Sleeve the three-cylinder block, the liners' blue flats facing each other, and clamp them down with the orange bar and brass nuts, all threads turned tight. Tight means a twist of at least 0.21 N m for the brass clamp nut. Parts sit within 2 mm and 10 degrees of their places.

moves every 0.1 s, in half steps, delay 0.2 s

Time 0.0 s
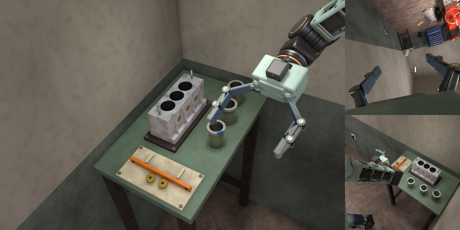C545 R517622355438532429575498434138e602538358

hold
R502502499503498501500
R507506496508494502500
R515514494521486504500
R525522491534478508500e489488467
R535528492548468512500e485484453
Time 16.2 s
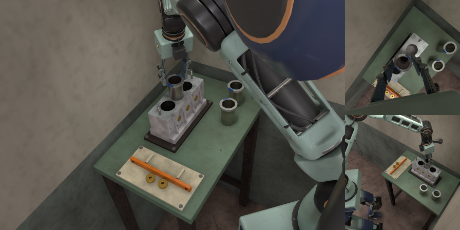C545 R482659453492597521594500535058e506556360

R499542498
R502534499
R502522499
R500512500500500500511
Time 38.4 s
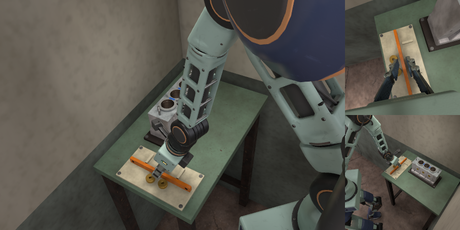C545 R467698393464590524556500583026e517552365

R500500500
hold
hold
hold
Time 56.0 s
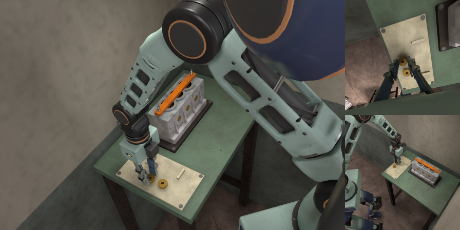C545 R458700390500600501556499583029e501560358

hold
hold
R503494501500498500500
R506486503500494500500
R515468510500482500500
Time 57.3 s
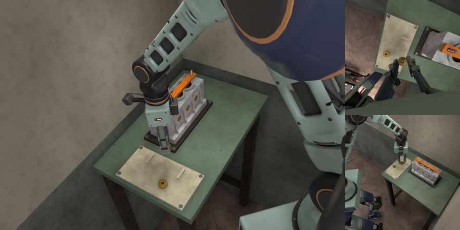C545 R474678404500600501491499600028e521548362

R546458582500430500500
R542464584499430498500
R540466588500430500500
R537468592500430500500
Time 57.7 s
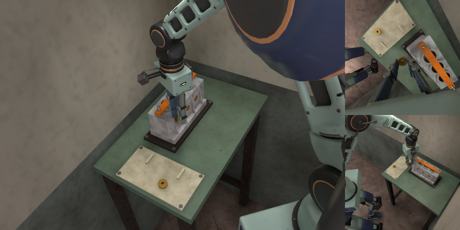C545 R485667422500600500442500581028e533546369

R535472592500430500500e523526542
R529478594502430499500
R526482596503430501500
R521488600503428501500
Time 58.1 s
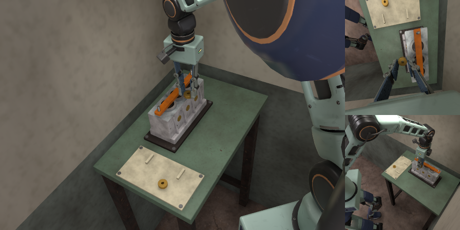C545 R493661442500600499409501541028e540551378

R515494601500430500500
R506500593500438500500
R499506581503446501500
R496506555503462501500
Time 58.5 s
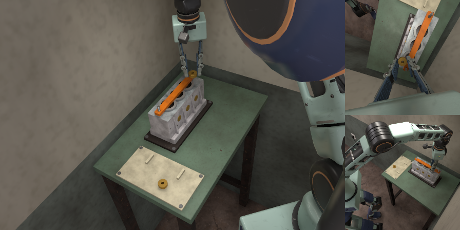C545 R497658463501600499401501490028e543563391

R495502532503478501500
R496500514503490501500
R499500503
hold
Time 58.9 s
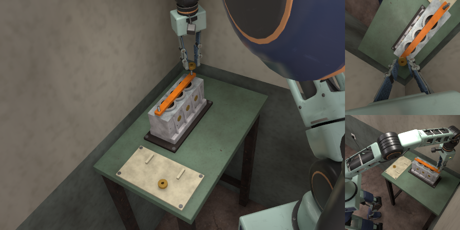C545 R496660474500600500406500466028e540575399

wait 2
R499502498
R496506497
R497506499
R500506500
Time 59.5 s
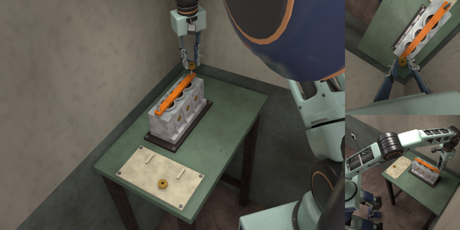C545 R496660474500600500406500465028e540575399

R500506500
R500506500
R500506500
R500506500
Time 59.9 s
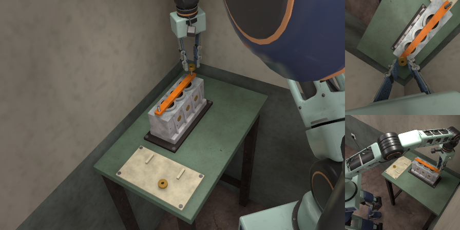C545 R496661474500600500406500465028e540575399

hold
hold
hold
R500504500
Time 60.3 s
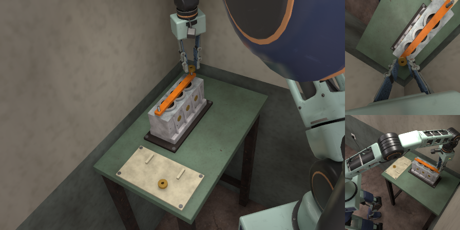C545 R496663474500600500406500465028e540576400

R500512500
R500516500
R500514500500508500500
R500508500500546500500
R500506500500588500500
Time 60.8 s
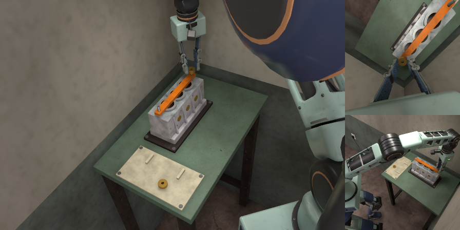C545 R496665474500600500406500465028e540576400

R500506500500608500500
R500506500500612500500
R500506500499612498500
R502506499499612498500
